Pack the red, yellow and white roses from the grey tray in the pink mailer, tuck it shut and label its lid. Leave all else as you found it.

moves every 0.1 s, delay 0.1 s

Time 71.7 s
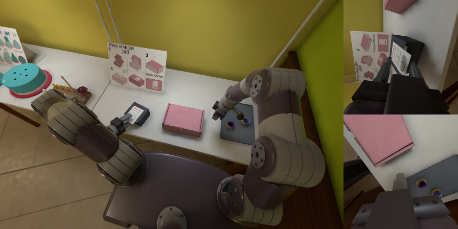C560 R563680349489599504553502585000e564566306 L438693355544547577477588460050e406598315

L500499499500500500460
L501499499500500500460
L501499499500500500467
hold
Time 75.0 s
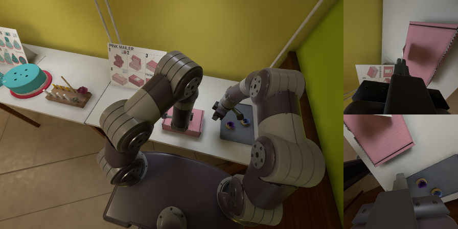C560 R563680349489599504553502585000e563567307 L524668357518569570483573433000e507560309

hold
hold
hold
hold
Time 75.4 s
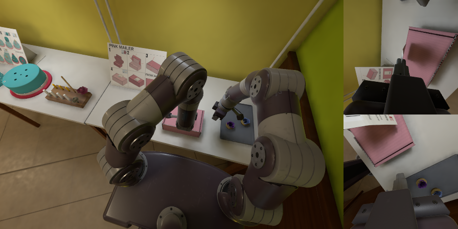C560 R563680349489599504553502585000e564566307 L526668357518569570483572433000e508560309

hold
L498500500
L497500500
L498499500
hold
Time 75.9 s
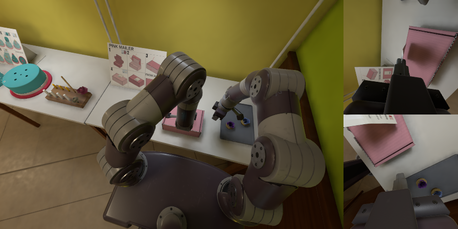C560 R563680349489599504553502585000e564567307 L525668357518569570483572433000e508560309

hold
hold
R491503502 L499505500500499500500
R482508505 L499511500
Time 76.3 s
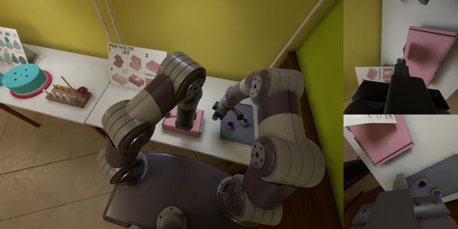C560 R563680349489599504553502585000e564566307 L525668357518569570483572433000e508560309

R472513508 L499515499
R468517509 L498516496
R474520507 L497515491
R485521503501499501500 L497513487
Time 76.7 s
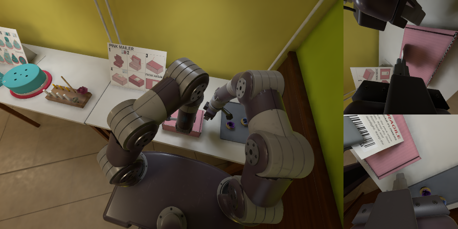C560 R551687352489599504552503585000e558571310 L525675356517569570483572433000e511566311

R494517500 L497513487
R498511499 L497515489
R499505499 L498516491
L498517492
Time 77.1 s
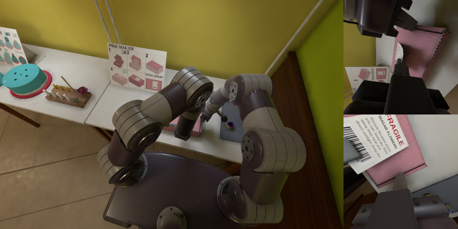C560 R549693353488599504552502586000e556577314 L524682352517569570483572433000e515572311

L498516494
L498513496
L499507497
L499502498500500500516
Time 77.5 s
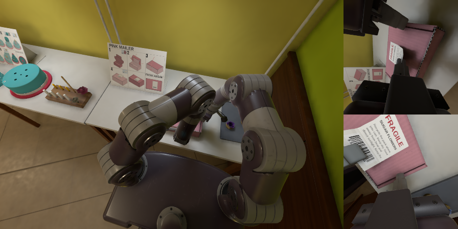C560 R549693353488599505552502586000e556577314 L523688350517569570483572433000e518580312

hold
hold
hold
L500498499
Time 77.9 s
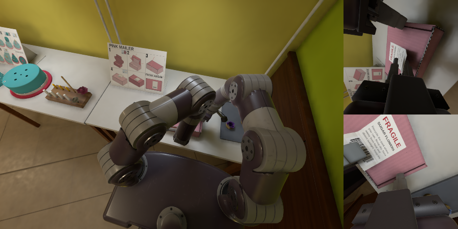C560 R549693353488599505552502586000e556578314 L523688350517569570483572433016e519580312

L499495496
L498492492
L497489489
R500501499 L496487488
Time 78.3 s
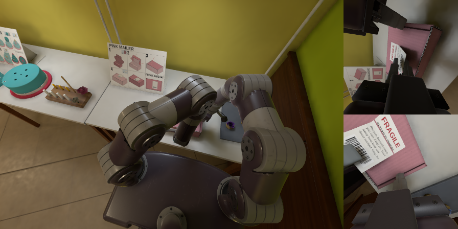C560 R549693353488599505552502586000e556577314 L523686348517569570483572433016e519578310

L497488489
L497490490
hold
L499498498
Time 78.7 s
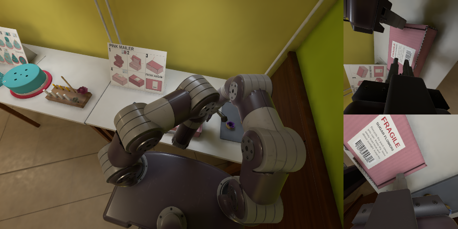C560 R549693354488599505552502586000e556578314 L522682343517569570483572433016e518574306

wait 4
L500499499
hold
hold
L500500499
hold
